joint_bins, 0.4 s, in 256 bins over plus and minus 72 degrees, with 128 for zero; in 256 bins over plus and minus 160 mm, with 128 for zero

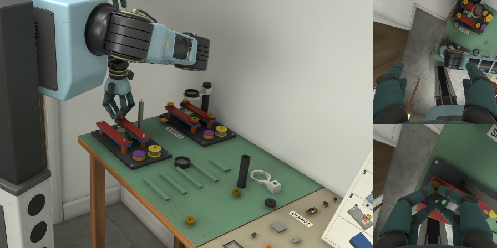R joints 71 10 -100 92 -110 78 -12, 384 34 76, 1 0 -100, 11 -99 0, 7, tips 19 -9 131, 19 14 130, -19 5 130, -19 -4 130. L joints 127 36 -97 104 -57 97 -22, 397 108 438, 0 0 -100, 0 -100 0, 112, tips 19 66 131, 19 -66 131, -19 -66 131, -19 66 131. Torso joints 756. Base. Camera -737 -825 759, 79 42 -45, 50 -86 8

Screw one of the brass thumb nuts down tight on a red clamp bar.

120 123 137 120 122 135 211 0 128 128 128 128 128 128 128 128 128 128 128 128 128 128 128 128 128 128 128 255 128 128 128 128 128 128 128 128 128 128 128 128 128 128 128 128
